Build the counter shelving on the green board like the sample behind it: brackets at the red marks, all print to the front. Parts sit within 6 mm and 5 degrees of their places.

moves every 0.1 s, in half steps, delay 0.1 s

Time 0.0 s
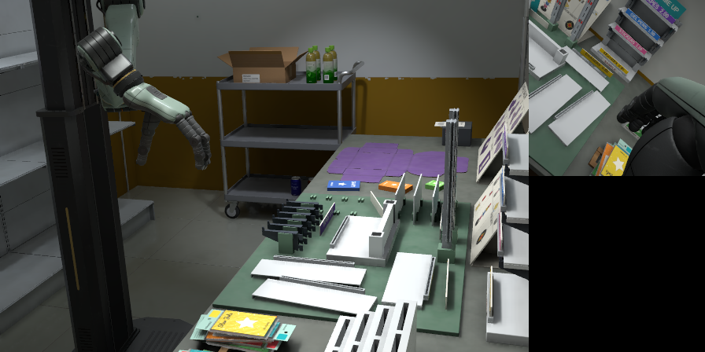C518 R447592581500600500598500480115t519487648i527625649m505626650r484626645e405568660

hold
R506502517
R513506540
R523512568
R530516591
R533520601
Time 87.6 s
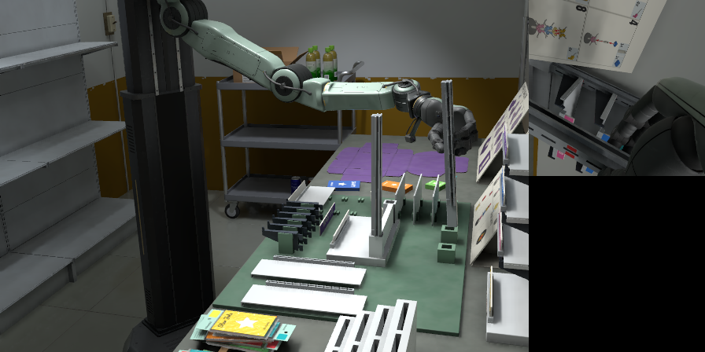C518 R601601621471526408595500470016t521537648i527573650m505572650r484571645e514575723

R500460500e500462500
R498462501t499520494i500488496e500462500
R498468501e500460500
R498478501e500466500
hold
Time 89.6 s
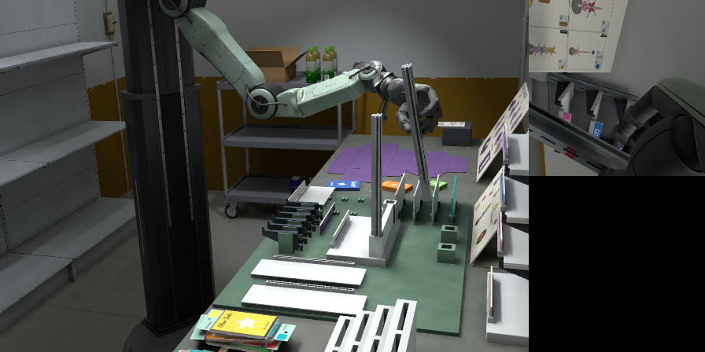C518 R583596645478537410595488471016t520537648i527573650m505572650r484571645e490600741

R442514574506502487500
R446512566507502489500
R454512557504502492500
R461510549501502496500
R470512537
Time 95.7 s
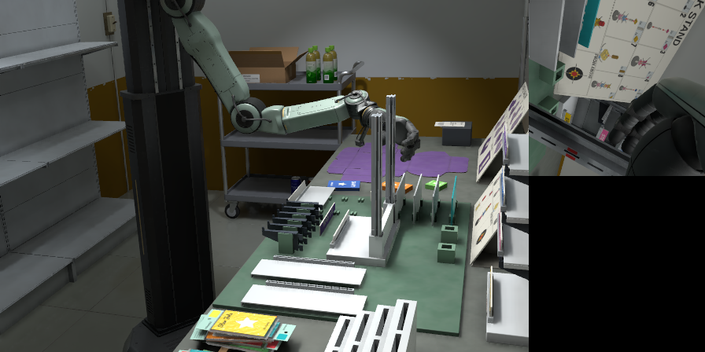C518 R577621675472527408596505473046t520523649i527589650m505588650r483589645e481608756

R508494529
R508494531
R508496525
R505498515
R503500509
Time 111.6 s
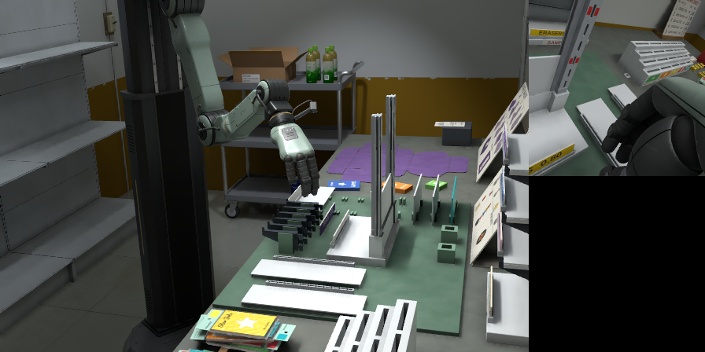C518 R514634643513599499511497401014t519540649i531573650m509572650r487548579e453614739

R427548497503544501500
R438542497504540501500
R449538498503534501500
R460532499501524502500
R475526500500514500500
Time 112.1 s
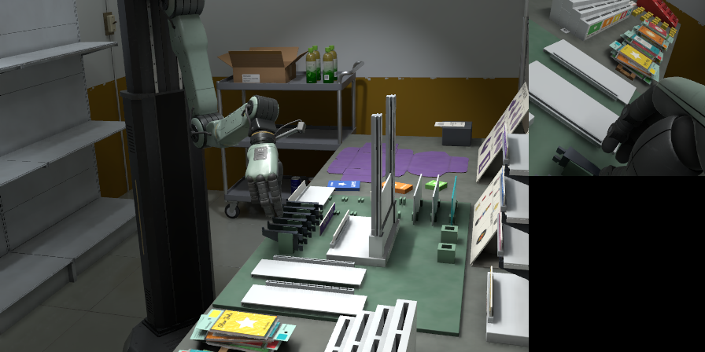C518 R497646642513599496474500403014t519540649i531573650m509572650r487548579e449616744

R489522499500506500500
R497516499
R500506500
hold
hold
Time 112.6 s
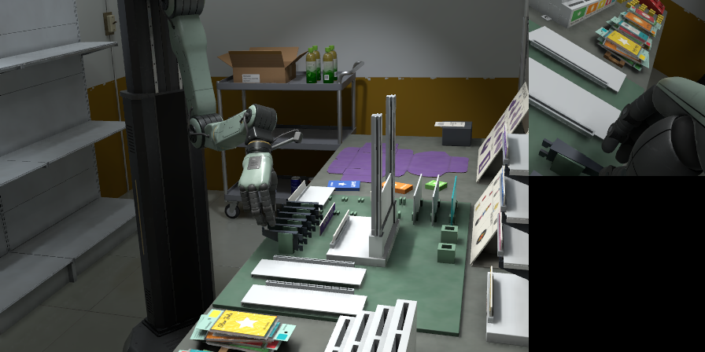C518 R494650642513599496470500405014t519540649i531573650m509572650r487548579e448617745

hold
R500518500
R502536499
R500540500
R500532500500502500500
R500524500
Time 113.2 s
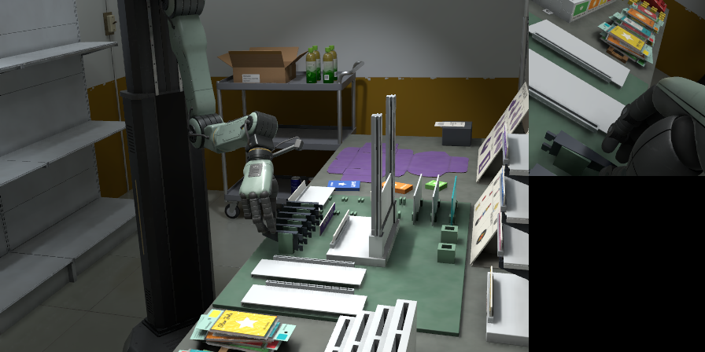C518 R494657642513599496470500405014t519540649i531573650m509572650r487548579e447617746

R500516500t500502500i500497500m500498500
R501510502t500505500i500494500m500494500
Rt500505500i500494500
R500500500t500505500i499493500m500494500
Rt500505500i499494500m500494500
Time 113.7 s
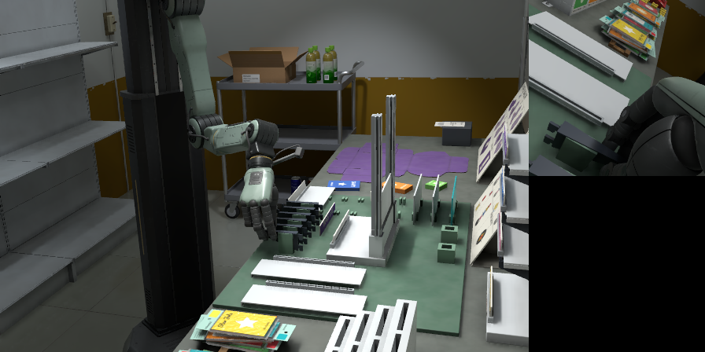C518 R494660642513599496469500405003t519545649i531566651m509566650r487548579e447617747

Rt500505500
Rt500503499i499496499m499498499
Rt501509496i499494497m499496497r500500498
Rt502515494i498492496m499494496r500500496
R500496500t502515494i498492496
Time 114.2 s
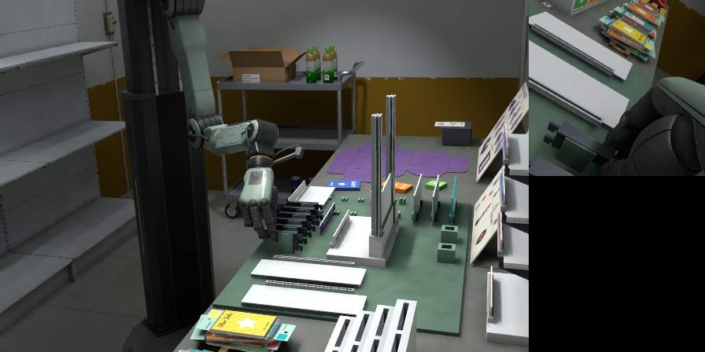C518 R494660642513599496469500405000t519546649i531564651m508564650r487548578e447617747

R500476500t502515495i498491497m499493497r500500496
R500454500r500500497
R501434502r500500497
R502424499r500501497
R506422498
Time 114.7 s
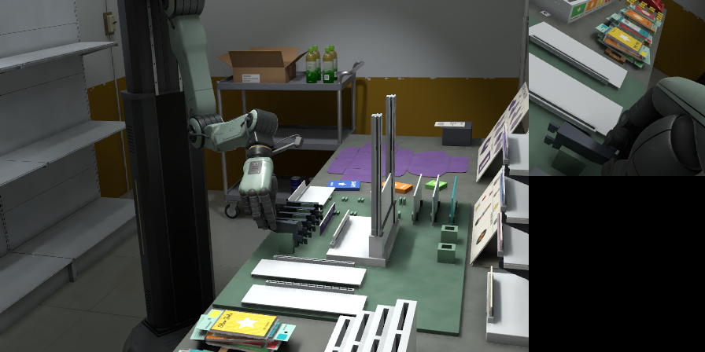C518 R494649642513599495469500405000t519546648i531564650m508563650r487549573e449616744

R515428493r500501497
R537446486502498499500
R562464477r500501497
R578476470
R585482465500498500500
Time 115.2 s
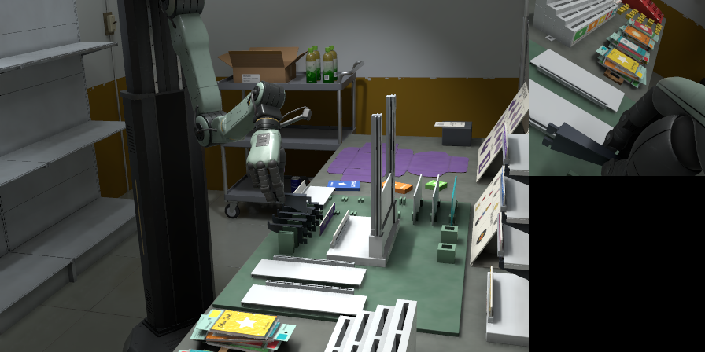C518 R505633638514599496470501405000t519546648i531563650m508564650r486550568e459611734

R580488463
R573494465
R564498470
R555498475
R544498481
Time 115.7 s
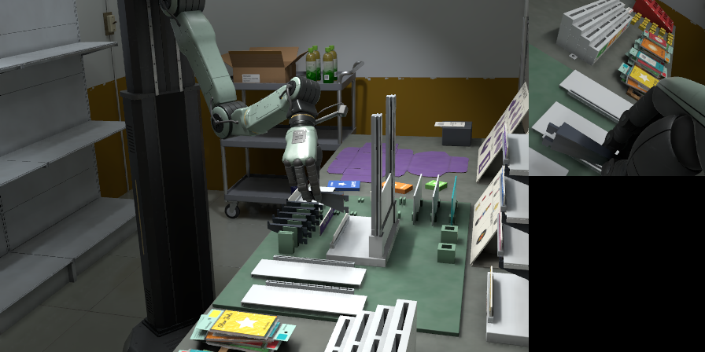C518 R525631629513599497471501404000t519546648i531563650m508564650r486551568e472602723

R534500487
R525500492
R517500494
R508498497
hold
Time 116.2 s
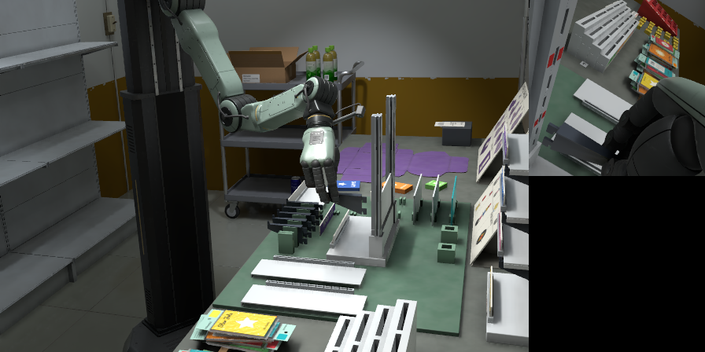C518 R533631625513599496471500404000t519546648i531563650m508564650r486551568e476599720

hold
hold
R507502496496500499500
R515502493492500501500t501515495r500501500
R519500494
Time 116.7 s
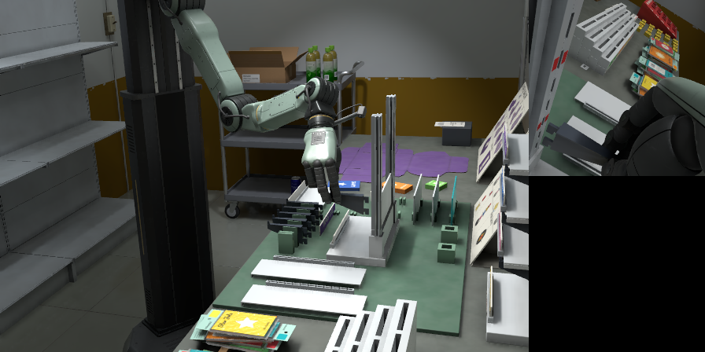C518 R535632625513599493471497404000t519546648i531563650m508564650r486551567e476599721

R517500494
R513500496499500503500
R513498496499500503500
R514498497
R513500500
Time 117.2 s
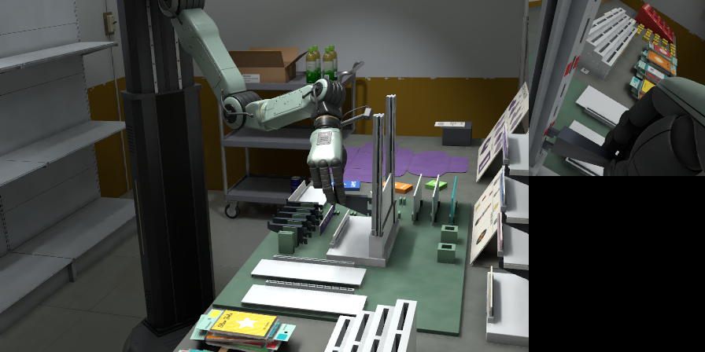C518 R536632623511599493470496405000t516546648i531563650m508564650r486551568e479597720

hold
R511498501t507515495m500493496
R509500501
R501500504499504498500
R492500507500508500500
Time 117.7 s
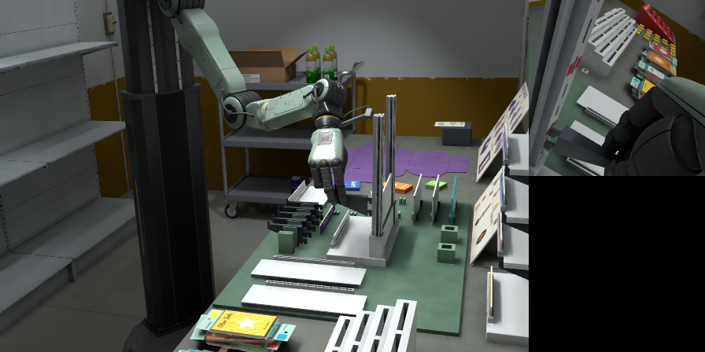C518 R536632624512599492469496405000t516546648i531563650m508564650r486551568e478597720

R489498506500506500500
R486498503499506498500
R490496501
hold
Rt507515495
